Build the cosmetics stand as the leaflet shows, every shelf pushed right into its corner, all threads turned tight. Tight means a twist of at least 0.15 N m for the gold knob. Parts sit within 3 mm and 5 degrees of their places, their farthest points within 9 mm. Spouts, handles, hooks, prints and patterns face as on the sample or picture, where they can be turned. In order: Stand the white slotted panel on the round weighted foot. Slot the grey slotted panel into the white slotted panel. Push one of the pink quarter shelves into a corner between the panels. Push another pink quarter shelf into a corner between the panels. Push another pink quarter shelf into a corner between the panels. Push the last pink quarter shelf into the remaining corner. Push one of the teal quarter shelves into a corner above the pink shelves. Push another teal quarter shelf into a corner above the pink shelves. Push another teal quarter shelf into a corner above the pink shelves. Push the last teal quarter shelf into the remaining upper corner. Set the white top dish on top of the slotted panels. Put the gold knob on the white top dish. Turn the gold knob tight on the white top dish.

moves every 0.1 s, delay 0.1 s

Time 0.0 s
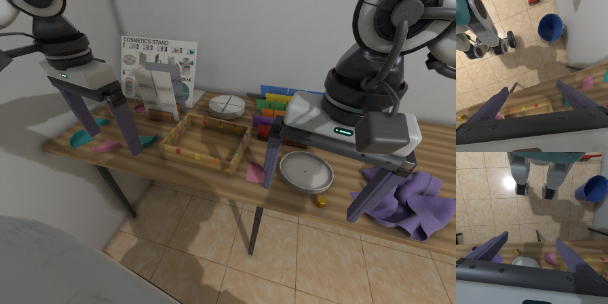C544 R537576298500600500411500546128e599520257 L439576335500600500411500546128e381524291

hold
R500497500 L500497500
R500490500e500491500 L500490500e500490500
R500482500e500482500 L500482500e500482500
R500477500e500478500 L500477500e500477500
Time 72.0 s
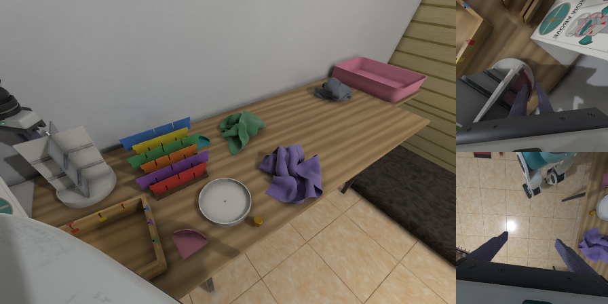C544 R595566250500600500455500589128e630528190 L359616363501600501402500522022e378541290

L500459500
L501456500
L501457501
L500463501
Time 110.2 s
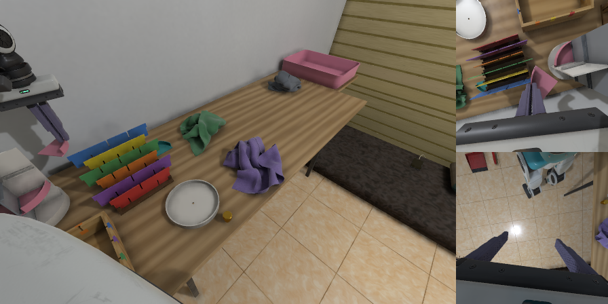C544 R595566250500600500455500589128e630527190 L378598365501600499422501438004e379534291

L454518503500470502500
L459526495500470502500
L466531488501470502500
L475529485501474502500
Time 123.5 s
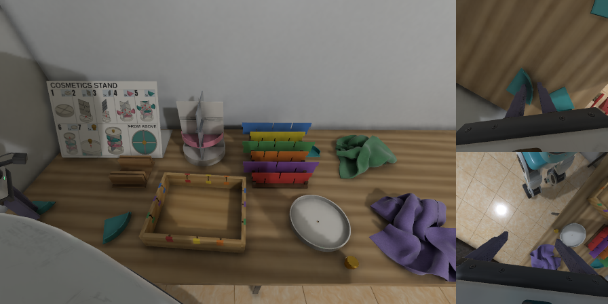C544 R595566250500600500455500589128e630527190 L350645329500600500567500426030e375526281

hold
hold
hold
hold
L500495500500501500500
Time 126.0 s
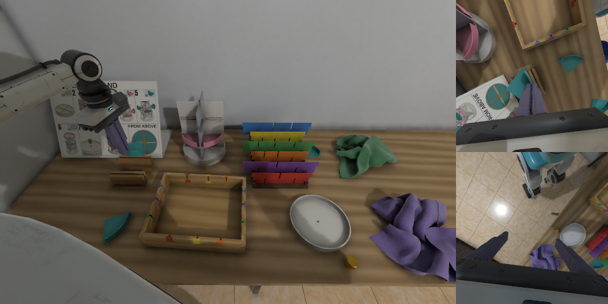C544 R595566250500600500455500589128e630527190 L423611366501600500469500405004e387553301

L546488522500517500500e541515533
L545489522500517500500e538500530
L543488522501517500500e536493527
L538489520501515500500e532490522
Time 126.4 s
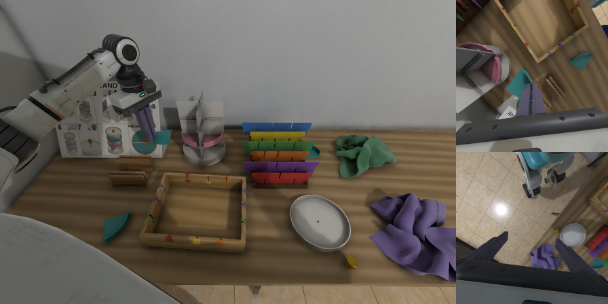C544 R594566250500600500455500589128e630527190 L443606376500600499445499416004e405560316

L531492516501512500500e527491517
L521494512501508499500e518494510
L513497507501505499500
L506498503
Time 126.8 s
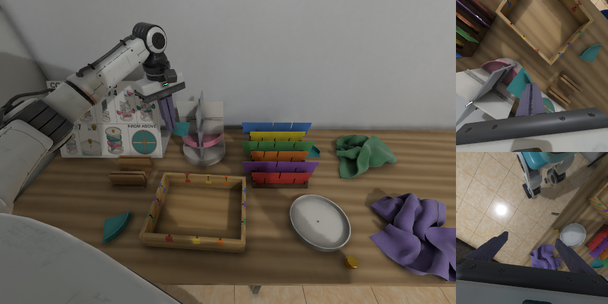C544 R594566250500600500455500589128e630527190 L457602383500600500430500428004e417556324

hold
hold
hold
hold
L503501504
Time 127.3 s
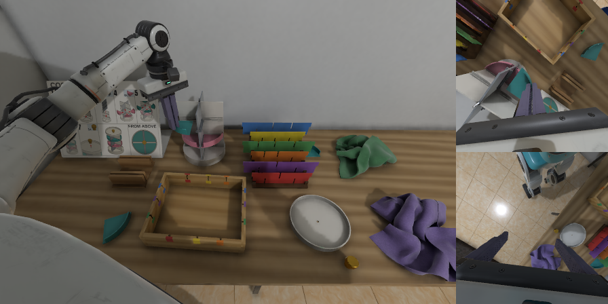C544 R594566250500600500455500589128e630527190 L459601384500600501429501430004e418556324

L506501507
L507501508500501501500
L506501508
L506501507
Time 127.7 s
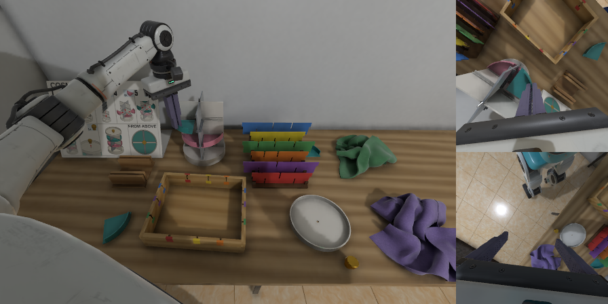C544 R594566250500600500455500589128e630527190 L461602387500600500429500430004e422556326

L505502505
L504503503500500501500
L502504502499500501500
L501504502499500501500
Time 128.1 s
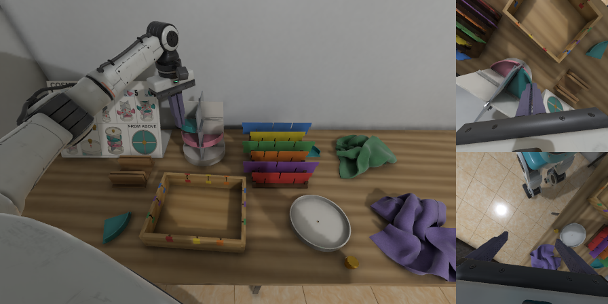C544 R595566250500600500455500589128e630527190 L463603389499600500429499430004e426555327

hold
L503504502
L504504504
L505504504499500501500
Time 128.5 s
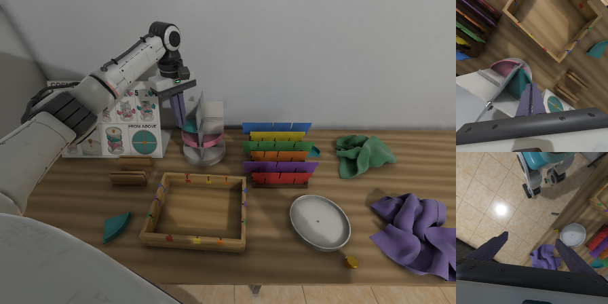C544 R595566250500600500455500589128e630527190 L463603390498600500428499430004e427555328

L506505503
L507505504
L508505504
hold
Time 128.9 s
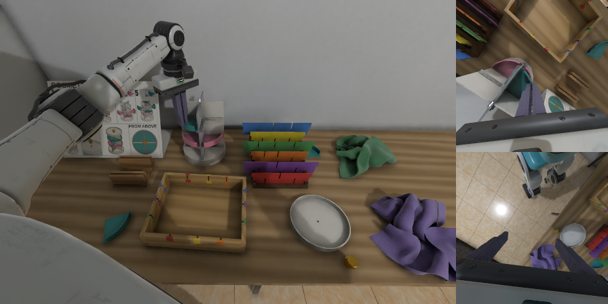C544 R595566250500600500455500589128e630527191 L465603391497600499429497430004e431554329

hold
L502505501
L499504500501500499500
L499503499502500498500
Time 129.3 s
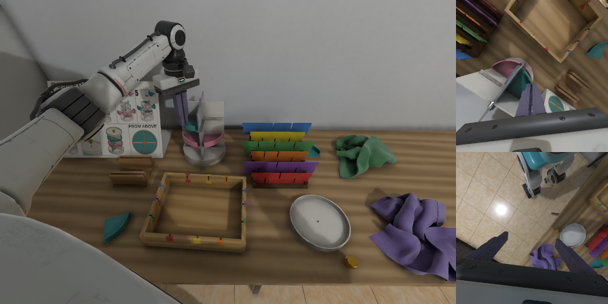C544 R595566250500600500455500589128e630527190 L465602391497600498429497430004e431554329

L499502499502500498500
hold
hold
hold
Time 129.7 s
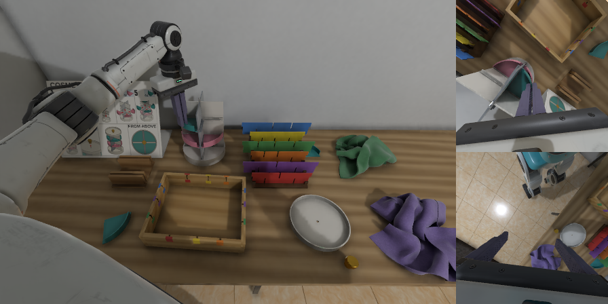C544 R594566250500600500455500589128e630527190 L464603391499600501429500430004e427555328

L499501500499500500518
L499500500
hold
hold
hold
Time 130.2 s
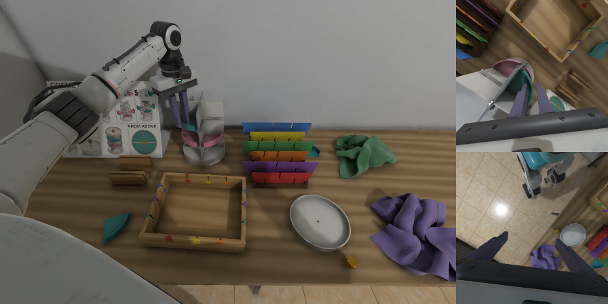C544 R595566250500600500455500589128e630527190 L464603390499600500429500430022e428555328

hold
L500495500500501500500
L500488499500503500500
L498479495500505499500
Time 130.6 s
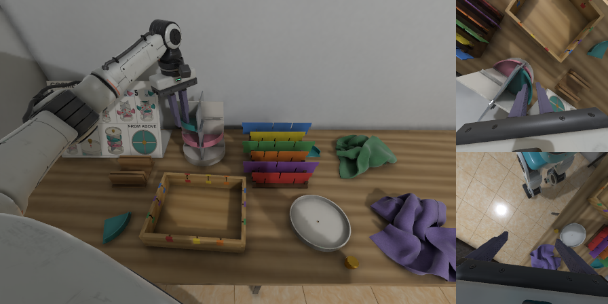C544 R594566250500600500455500589128e630527190 L464601390499600500428499431022e428554328

L494475489501508499503e484488498
L487480475501512500500e466487491
L481491462500515500505e453489483
L478507457499517500500e451496477
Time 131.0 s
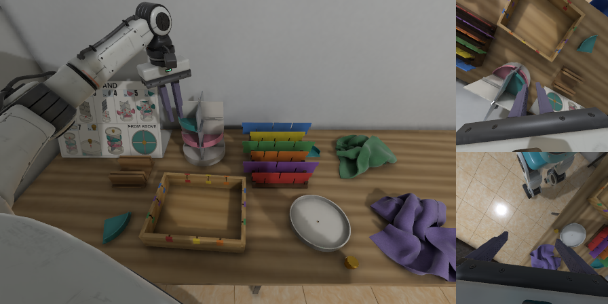C544 R594566250500600500455500589128e630527190 L460592382500600502418501442022e420550326

L477520457498518500507
L478525458498519500500
L478526459499519500500
L478526459499518499500
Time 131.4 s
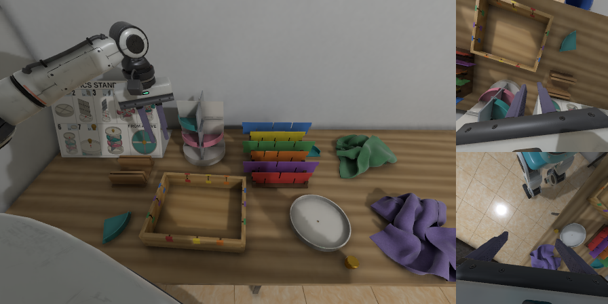C544 R594565250500600500455500589128e630527190 L450600364499600501406500467029e399549315

L478526459499518499500
L478527460499519500500
L478527460499519500500
L478528461499518500500
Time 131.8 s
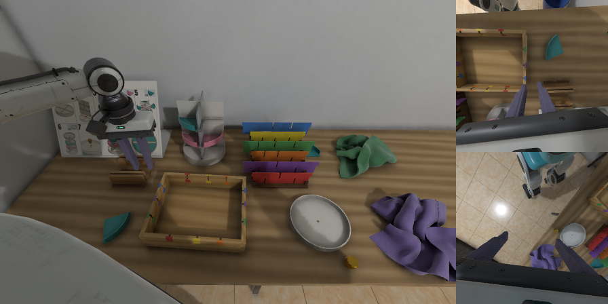C544 R595565250500600500455500589128e630527190 L440612346500600501400500495029e384544299

L478528462499518500500
L478529463500518500500
L478529464500517500500
L480526468499516500500
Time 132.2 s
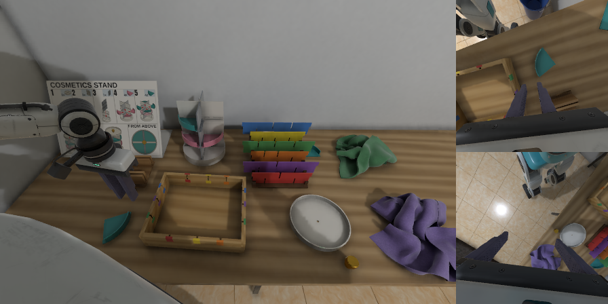C544 R595565250500600500455500589128e630527190 L430625329500600501403500523029e376533285

L483522474499513500500
L488516482500509500500
L493510489500505500500
L497504495500502500500
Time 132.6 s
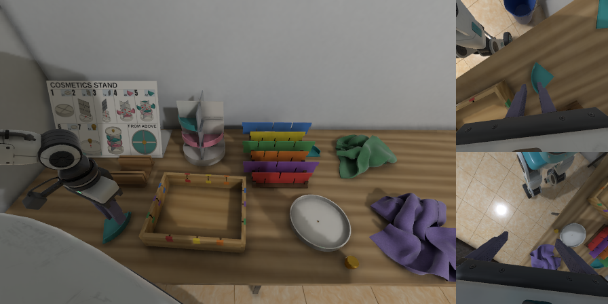C544 R594565250500600500455500589128e630527190 L424634319500600500408500540029e375526279

hold
hold
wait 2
L499504499
L499508499500501500500
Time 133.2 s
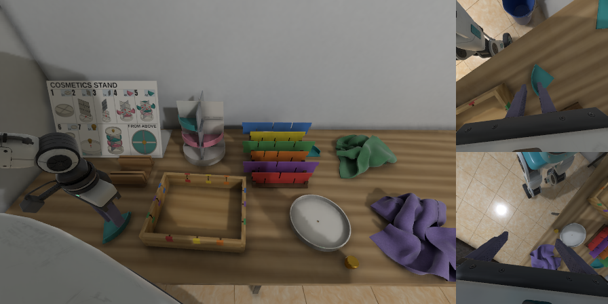C544 R594565250500600500455500589128e630527190 L423634318500600500409500541029e375525278

L500513499
L500517500
L499517500
L500515500
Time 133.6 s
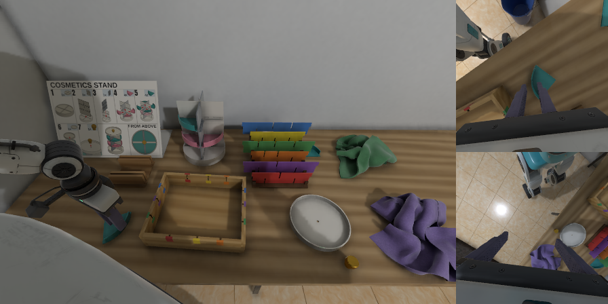C544 R594565250500600500455500589128e630527190 L423640318500600500409500542029e375527281

L500511500
L500508500
L500504500
hold
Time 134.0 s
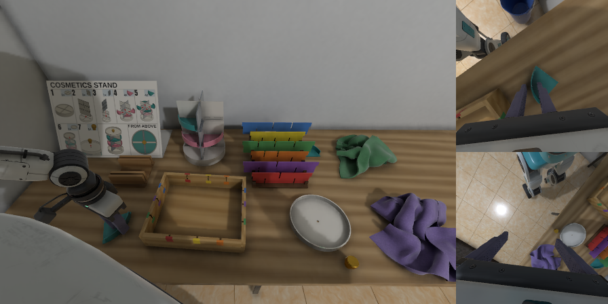C544 R594565250500600500455500589128e630527190 L423645318500600500409500542029e376530283

L500500500
L500500500500500500471
hold
hold
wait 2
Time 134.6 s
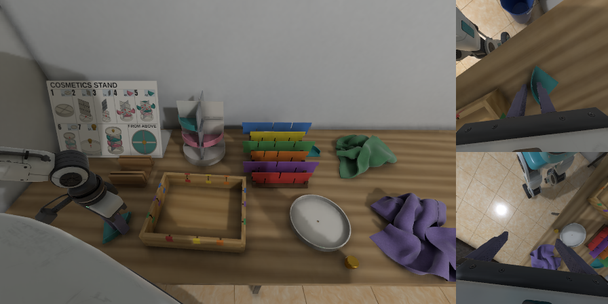C544 R595565250500600500455500589128e630527190 L423645318500600500409500542016e376530284

hold
hold
hold
L500495500500501500500
L501488500
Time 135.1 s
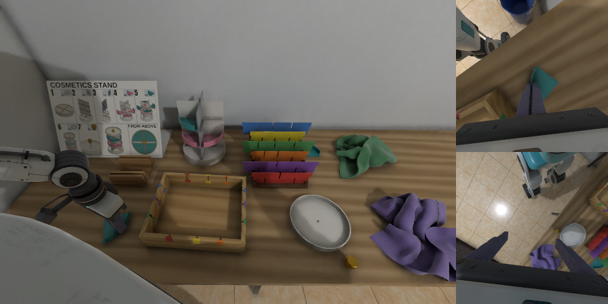C544 R594565250500600500455500589128e630527190 L423645318500600500409500542004e376530283

L505479503499501500500
L511472508500502500500e497500493
L522470514500504500500e500511503
L531471521500505500500e505518517
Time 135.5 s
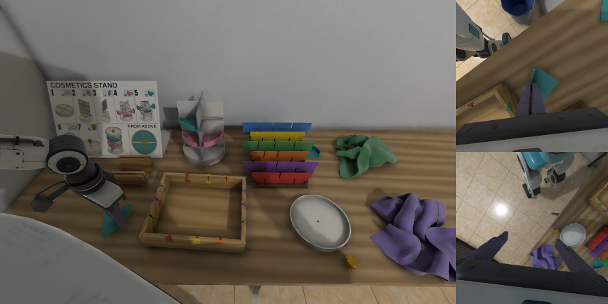C544 R594566250500600500455500589128e630527190 L427635320500600500410500544004e375529281

L536472524500505500500
L537473524500505500500
L537473524500505500500
L536472524500505500500
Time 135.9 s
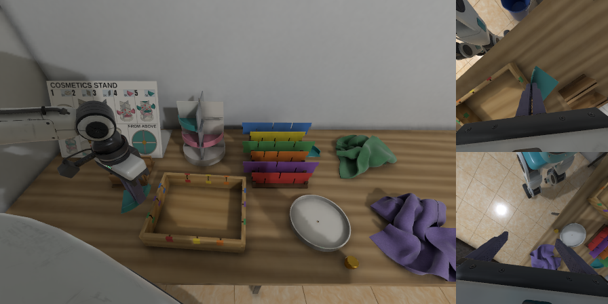C544 R595566250500600500455500589128e630527190 L443623330500600500414500551004e378538291

L537473524500505500500
L538475524500505500500
L539477524500505500500
L540479525501505500500e539512534
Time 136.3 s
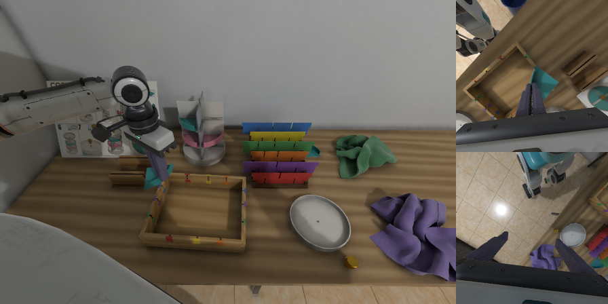C544 R595566250500600500455500589128e630527190 L459611341500600499418501558004e390550306

L542481525501505500500
L542482524501505500500
L543485524501505500500
L544487524501505499500e543490522
